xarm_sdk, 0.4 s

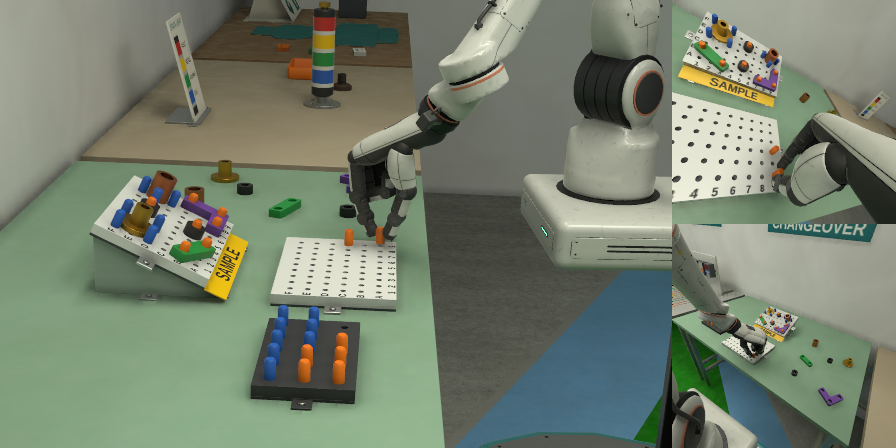R 453 134 50, -1 -1 -100, 83 -56 0, 0, tips 21 51 176, 23 81 178, 9 64 89, -14 61 80, -31 59 72. Camera 595 1799 591, -4 -95 -31, -100 3 3
arm.set_servo_cartesian([453.1, 134.0, 50.5, -179.8, 0.5, 55.7])
arm.set_gripper_position(3)
arm.move_thumb(20.9, 50.7, 176.4)
arm.move_index(22.6, 80.9, 177.9)
arm.move_middle(9.2, 64.0, 89.1)
arm.move_ring(-14.2, 60.8, 79.8)
arm.move_little(-31.0, 59.0, 72.3)

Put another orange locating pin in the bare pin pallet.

arm.set_servo_cartesian([452.9, 133.6, 44.6, -179.9, 0.4, 55.7])
arm.set_gripper_position(0)
arm.move_thumb(20.9, 52.7, 175.4)
arm.move_index(22.6, 78.9, 176.9)
arm.move_middle(9.1, 64.0, 88.9)
arm.move_ring(-14.6, 60.4, 79.9)
arm.move_little(-30.3, 58.5, 72.8)
